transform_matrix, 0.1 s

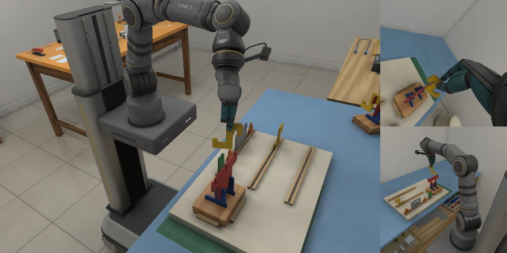R 507 -208 261, 1 -4 -100, 35 -94 4, 0, tips 13 33 104, 14 47 105, 6 38 54. Base. Camera 707 -646 586, -47 68 -56, 84 54 -5
matrix: 0.937 0.349 0.012 0.507 0.349 -0.936 -0.037 -0.208 -0.001 0.039 -0.999 0.261; gripper: 0.000; thumb: 0.013 0.033 0.104; index: 0.014 0.047 0.105; middle: 0.006 0.038 0.054
base: 0.000 0.000 0.000

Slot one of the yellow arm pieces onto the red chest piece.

matrix: 0.992 0.129 0.002 0.493 0.129 -0.990 -0.051 -0.244 -0.005 0.051 -0.999 0.249; thumb: 0.014 0.040 0.102; index: 0.015 0.040 0.103
